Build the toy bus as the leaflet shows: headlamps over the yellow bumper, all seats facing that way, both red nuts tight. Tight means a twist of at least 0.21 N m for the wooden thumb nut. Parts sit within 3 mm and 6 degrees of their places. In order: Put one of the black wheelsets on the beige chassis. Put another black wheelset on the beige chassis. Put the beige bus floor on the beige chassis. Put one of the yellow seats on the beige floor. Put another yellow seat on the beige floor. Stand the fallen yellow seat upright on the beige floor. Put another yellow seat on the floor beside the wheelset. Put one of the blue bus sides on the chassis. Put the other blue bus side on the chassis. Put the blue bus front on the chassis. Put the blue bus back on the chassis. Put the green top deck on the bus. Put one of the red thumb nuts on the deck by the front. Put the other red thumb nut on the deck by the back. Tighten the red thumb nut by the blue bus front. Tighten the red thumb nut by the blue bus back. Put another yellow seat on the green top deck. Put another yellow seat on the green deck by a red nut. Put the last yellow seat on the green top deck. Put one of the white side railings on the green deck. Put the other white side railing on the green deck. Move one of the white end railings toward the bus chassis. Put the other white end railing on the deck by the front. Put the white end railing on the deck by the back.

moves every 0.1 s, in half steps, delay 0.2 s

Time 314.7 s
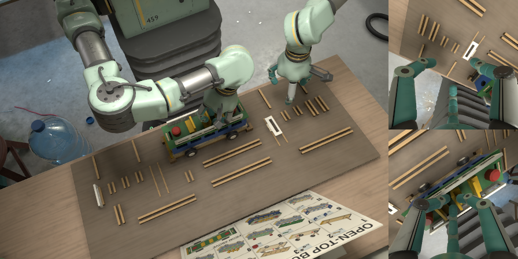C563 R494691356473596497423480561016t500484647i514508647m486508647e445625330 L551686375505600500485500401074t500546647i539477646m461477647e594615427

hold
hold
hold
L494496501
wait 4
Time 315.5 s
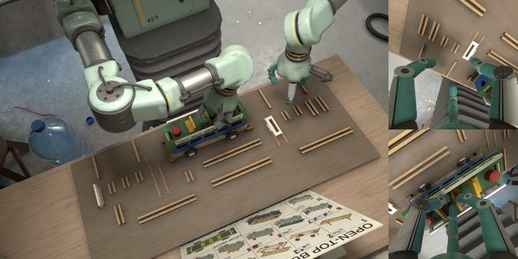C563 R493691355473596497423480561016t500484647i514508647m486508647e445624330 L551686375505600500485500401074t500546647i539477646m461477647e594615427

R495498504500500493500
R491498506500500487500
R488498506500500480500
R485498506500502477500
R485500506501502476500
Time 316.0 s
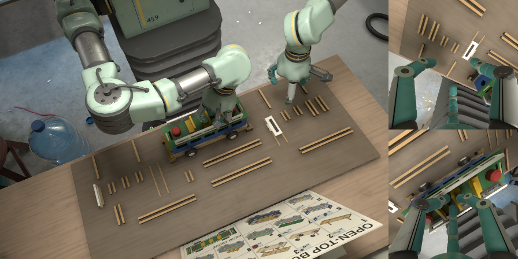C563 R493691356476597497422483561016t500484647i514508647m486508647e444625329 L551686375505600500485500401074t500546647i539477646m461477647e594615427

R486500509501502476500
R488500509501500476500 L497498500
R488498509501500478500
R491498506
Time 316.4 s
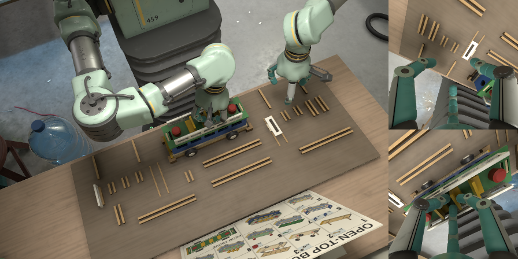C563 R492691357489599497421493561016t500484647i514508647m486508647e437628327 L551686375505600500485500401074t500546647i539477646m461477647e594615427

hold
hold
hold
R497496500
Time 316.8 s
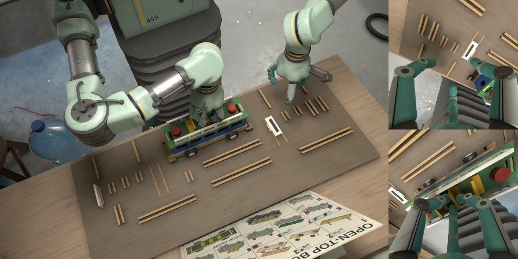C563 R491692357497600498421499561016t500484647i514508647m486508647e432631325 L551686375505600500485500401074t500546647i539477646m461477647e593615427

R497492500
R497486500
R496480502
R498472503
R498466503
R499460502
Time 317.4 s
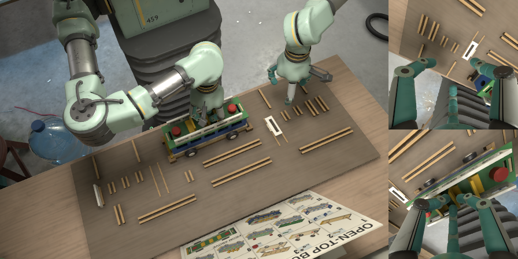C563 R491690357497600498421499561016t500484647i514508647m486508647e431630325 L551686375505600500485500401074t500546647i539477646m461477647e593615427

R497458500
R497460500
R496468502
R496480502
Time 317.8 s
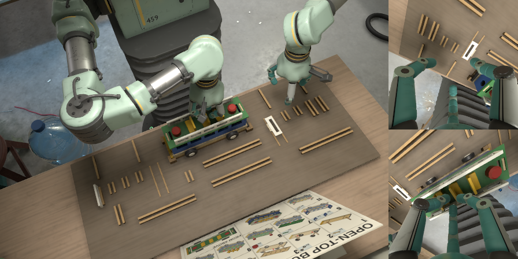C563 R491685357497600498421499561016t500484647i514508647m486508647e431626325 L551686375505600500485500401074t500546647i539477646m461477647e593615427

hold
hold
hold
hold
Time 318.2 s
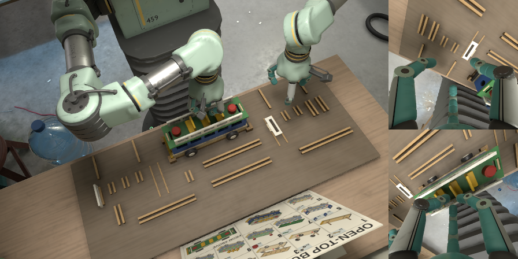C563 R491681357497600498421499561016t500484647i514508647m486508647e431624325 L551686375505600500485500401074t500546647i539477646m461477647e593615427

R488484496t500492500i507504500m493504500 L496500499502494504500t500508500i507496501m493496500
R476472489t500483500i514508500m486508500 L494504495505488506500i508496501m492496500
R443474469t500476500i521512500m480512500 L490510490508478513500i507496500
R410486450501500498500t500474500i524514500m477514500 L488516486511470518500
R382506434t500475500i523513500m477514500 L486520482513462525500
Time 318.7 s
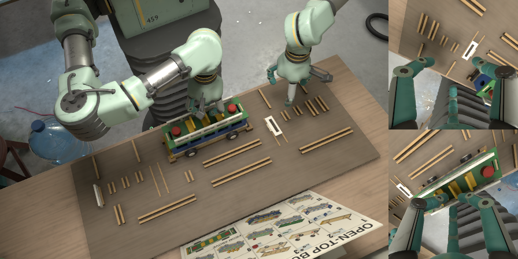C563 R490680357497600498421499561029t500477647i519511647m481511647e430622325 L551687374504600501487501401085t500551647i544475647m456475647e593615426

R370522427 L484522481514458528500
R367532427501500498500 L484522481513458530500
R367538427 L486522482510458530500
R369540428 L488524483507456530500
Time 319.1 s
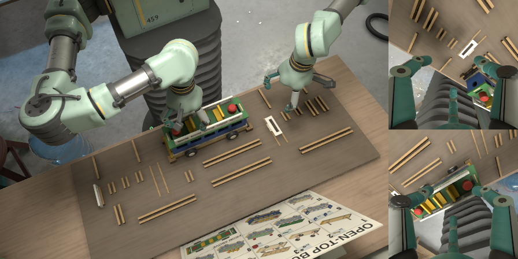C563 R475679348498600498421499561089t500447647i545526647m455526647e411622322 L549690372492599507505507400091t500553647i547473647m454473647e593620425

R369540428i501501500m499500500 L488524483507456530500
R369542428500500500500 L488524483504456531500
R367540427 L488524483503458532500
R368542425501500498500 L488526483500458533500
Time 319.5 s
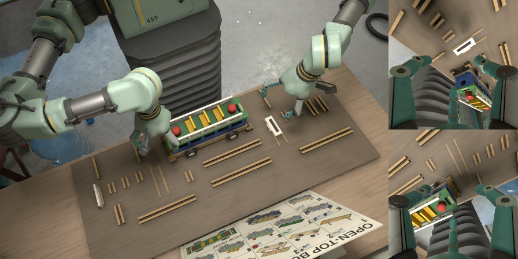C563 R455686336498600499421499561095t500444647i548528647m452528647e387625324 L546694369474596508526515405091t500553647i547473647m453473647e594627426

R368540425 L488526483500456533500
R368542425 L489526484497456533500
R367540427 L488524486496456532500
R370540427498500499500 L488524486493456532500
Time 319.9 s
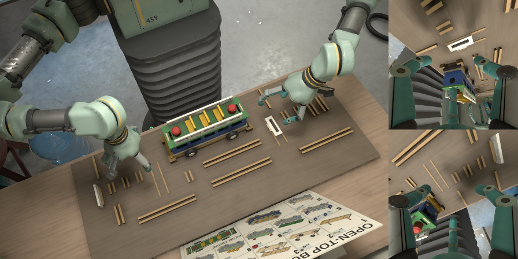C563 R435692324499600500421499561096t500444647i548528647m452528647e365627332 L544698366456590502544523413091t500553647i547473647m453473647e595634430

R371540428 L488524486491458531500
R379538434 L488524486491460528500
R392534441500500500500 L488522489491464526500
R415524453 L492516491493472520500
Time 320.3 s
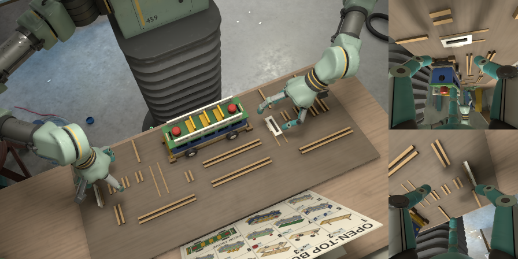C563 R412700311500600500421500561096t500444647i548528647m452528647e348630344 L541702362441580485560531426092t500553647i547473647m453473647e596643438

R440516467 L494510495495480514500
R465508483 L497504498497488508500
hold
hold
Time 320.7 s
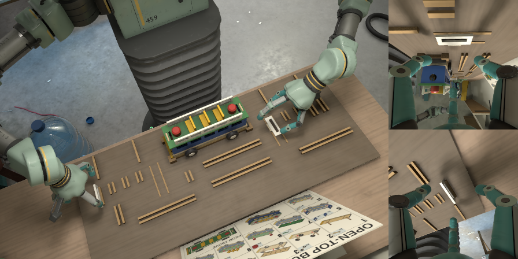C563 R399704304500600500421500561096t500444647i548528647m452528647e345631347 L540705360437573474567534434092t500553647i547473647m453473647e596646442

hold
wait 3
R503496502 L500498503
R506496502 L502498504
hold
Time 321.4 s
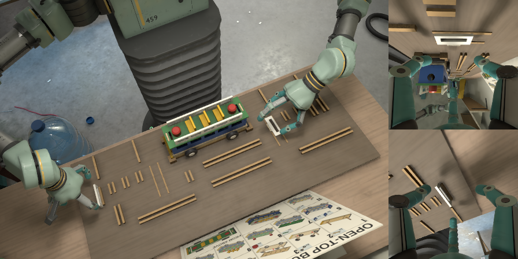C563 R397705303500600500421500561096t500444647i548528647m452528647e344631348 L540705360436572472568535435092t500553647i547473647m453473647e596647443

hold
hold
hold
R500514503
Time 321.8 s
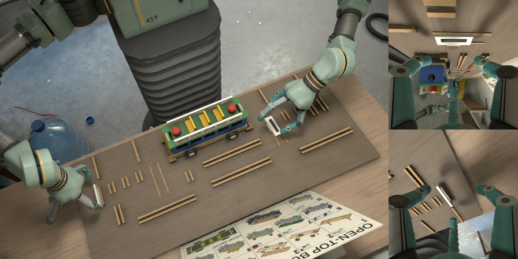C563 R398705303500600500421500561096t500444647i548528647m452528647e345631347 L540705360436572472568535435092t500553647i547473647m453473647e597647443

R500532503
R500550503
R500558503 L499498502
R500550503
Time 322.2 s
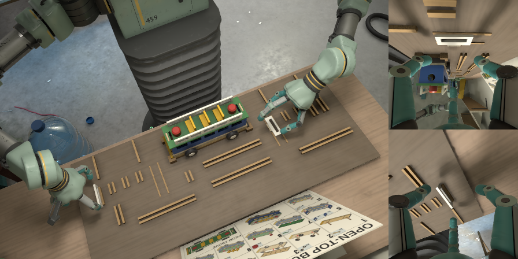C563 R398707303500600500421500561096t500444647i548528647m452528647e345632347 L540705360436572472568535435092t500553647i547473647m453473647e597647443

R500538503
R500522503
hold
hold
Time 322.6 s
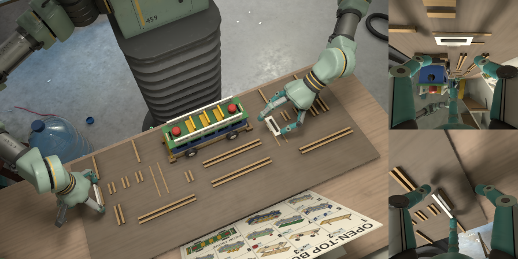C563 R398715303500600500421500561096t500444647i548528647m452528647e346635346 L540705360436572472568535435092t500553647i547473647m453473647e597647443

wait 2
R499496502t500508500i493496500m507496500
Rt500502500i498499500m502499500
Rt500505500i493496500m507496500
Rt500504500i496498500m504498500
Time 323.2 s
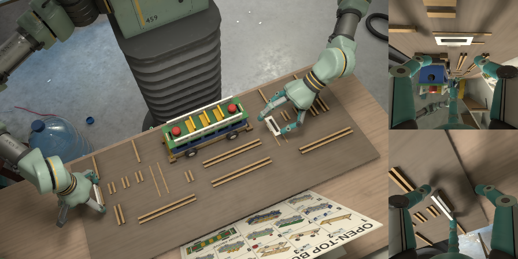C563 R398716303500600500421500561094t500445647i547527647m452527647e346636346 L540705360436572472568535435092t500553647i547473647m453473647e597647443

R499498502t500502500i496498500m504498500
Ri500499500m501500500
Rt500504499i495497499m506496499
Rt500509499i489494498m512492498
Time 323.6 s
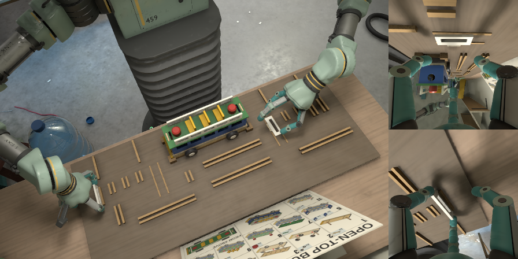C563 R398716303500600500421500561082t500450647i541524647m458525647e346636346 L540705360436572472568535435092t500553647i547473647m453473647e596647443

Rt500512498i486492497m515490497
hold
Rt500513498i493496498m515489497
Rt500509499i500500501m510490498
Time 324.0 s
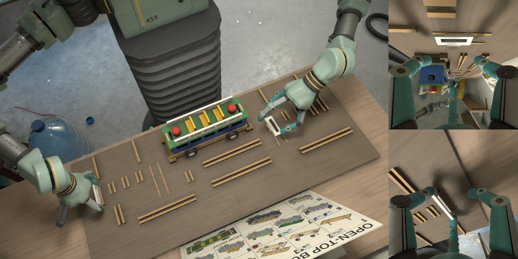C563 R398716303500600500421500561073t500452647i533519645m460525646e346636346 L540705360436572472568535435092t500553647i547473647m453473647e597647443

R498492503t500507500i504502502m507491499
R498482503t500505500i506503502m505492499
R499462504t500504500i506503501m504493500
R502436504i505503501m504494500
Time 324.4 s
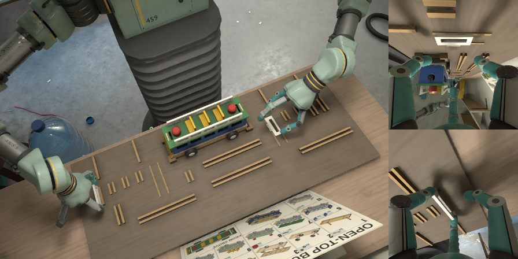C563 R398716303500600500421500561069t500452646i529517645m460525646e346636346 L540705360436572472568535435092t500553647i547473647m453473647e597647443

R522422517t500504500i504503501m503495500
R552420537
R582428557499500502500t500506499i499499499m506493499
R601440572t500508499i496497499m508491499
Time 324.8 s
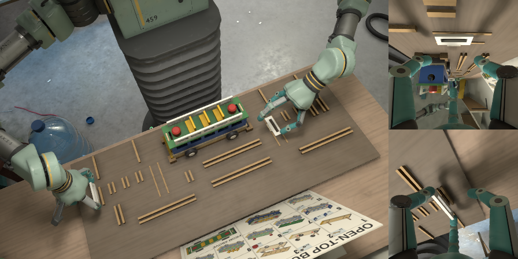C563 R399709303500600500421500561075t500452647i535520646m459525647e345633347 L540705360436572472568535435092t500553647i547473647m453473647e597647443

R611450579499500504500t500509499i494497499m510490498
R614454581t500507499i497498499m508491498
R614458581499500504500t500506499i501500500m506492499e580484440
R614458581t500505499i503502500m504493499e593484440
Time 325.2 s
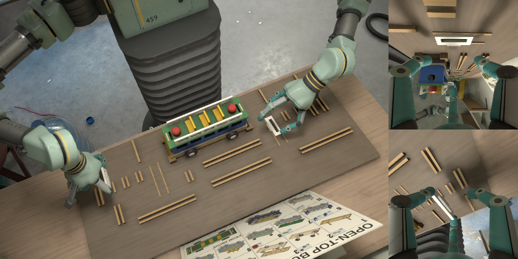C563 R412699313499600499421500561072t500452647i532519646m460525647e349631343 L540705360436572472568535435092t500553647i547473647m453473647e596647443

R613458583t500504500i504503501m503494500e605480441
R613460583500500503500i504502501e612484442
R611462582t500504500
R608466579499500504500t500506500i499499500m506492499
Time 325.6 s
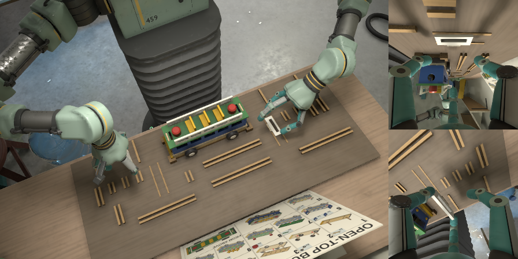C563 R431693325497600498421499561074t500452646i533519646m460525647e362628334 L540705360436572472568535435092t500553647i547473647m453473647e596647443

R599474572t500508499i495497499m509491498
R583488563t500509499i494497499m510490498
R561500546i496498499
R535512529t500507499i500501500m506491499
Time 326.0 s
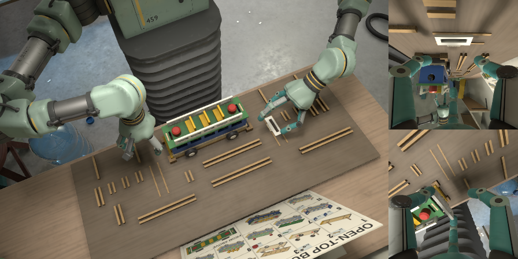C563 R448688337495600498421497561074t500452647i534519646m459525647e382626326 L540705360436572472568535435092t500553647i547473647m453473647e597647443

R516514515t500505499i503502500m504493499
Rt500504500i504503501m503494500
Rt500504500i504502501
Ri503502501m503495500
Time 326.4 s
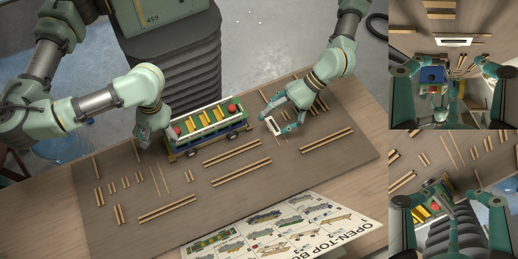C563 R456689343494600498421497561073t500452647i532519645m460525647e392628323 L540705360436572472568535435092t500553647i547473647m453473647e597647443

Rt500506499i500499500m506493499
Rt500507499i497498499m509491498
Rt500508499i495497499m510490498
Ri497498499m509491498
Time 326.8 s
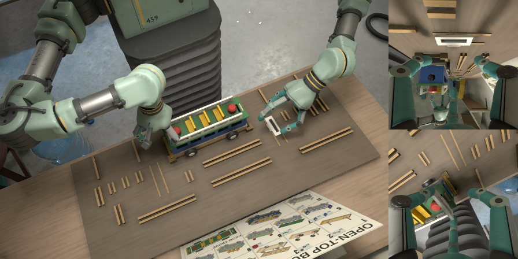C563 R456689343494600498421497561075t500452647i535520646m459525647e392628323 L540705360436572472568535435092t500553647i547473647m453473647e597647443

Rt500506499i500501500m506492499
R494500501t500505500i503502501m504493500
Rt500504500i504502501m503494500
Ri504502501m503495500
Ri502501500
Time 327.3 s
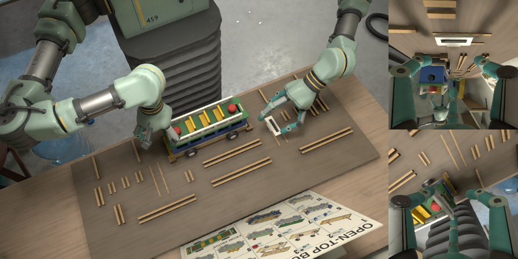C563 R456689343495600498421497561073t500452647i532519646m460525647e392628323 L540705360436572472568535435092t500553647i547473647m453473647e597647443

Rt500506499i499499499m506493499
Rt500508499i496498499m509491498
Ri495497499m510490498
Ri497498500m508491499
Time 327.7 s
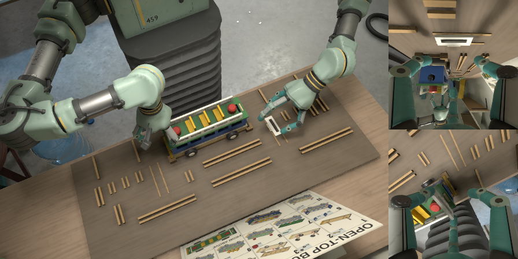C563 R456690343495600498421497561074t500452647i534520646m459525647e392628323 L540705360436572472568535435092t500553647i547473647m453473647e597647443

R500500503499500502500t500506499i501500500m506492499
R506504505499500504500t500505500i503502501m504493500
R509506504498500506500t500504500i504503501m503494500
R509506504t500503500i504502501m503495500
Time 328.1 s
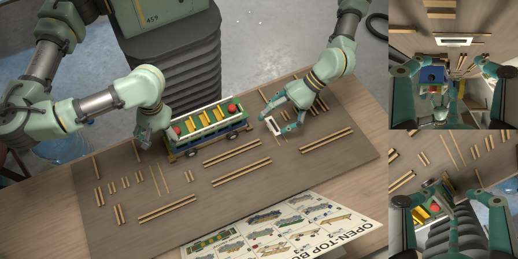C563 R456690343494600498421497561072t500452647i532518646m460525647e392628323 L540705360436572472568535435092t500553647i547473647m453473647e597647443

R505506504
R500506503499500502500t500506500i499499500m506493499
R498508503t500507499i496498499m509491498
R496508502t500508499i494497499m510490498
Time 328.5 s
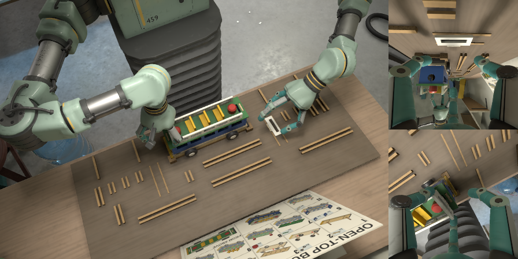C563 R457691343492600497421495561076t500452647i536520647m459525647e396628323 L540705360436572472568535435092t500553647i547473647m453473647e597647443

R497510500i497498499m508491499
R497510500t500506499i501500500m505492499
Rt500505499i503502500m504493499
Rt500504500i504503501m503494500
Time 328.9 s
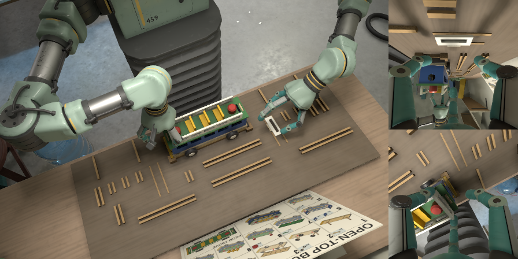C563 R457693343491600497421495561072t500452647i531518646m460525647e396629323 L540705360436572472568535435092t500553647i547473647m453473647e597647443

R499500502t500503500m503495500
hold
Rt500505499i500500499m505493499
Rt500507499i497498499m508491499
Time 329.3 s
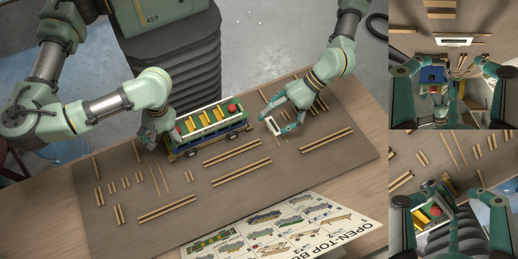C563 R457693343491600497421495561075t500452647i535520646m459525647e396630323 L540705360436572472568535435092t500553647i547473647m453473647e597647443

Rt500505499m506493499 L497500500
Rt500501500i500500501m502498500 L497516500
Rt500499500i503502501m499500500 L497534500
Rt500497500i504503501m497501500 L497544500
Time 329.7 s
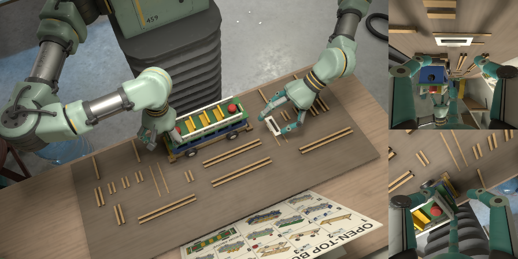C563 R457693343491600497421495561073t500452646i533519646m460525647e396630323 L540705360436572472568535435092t500553647i547473647m453473647e597647443

Rt500496500i505503500m496501500 L497546500
Rt500495500i505503500m496502500 L497536500497500500500
Rt500493500i513507500m492504500 L496528502
Rt500495500m495502500 L499516502
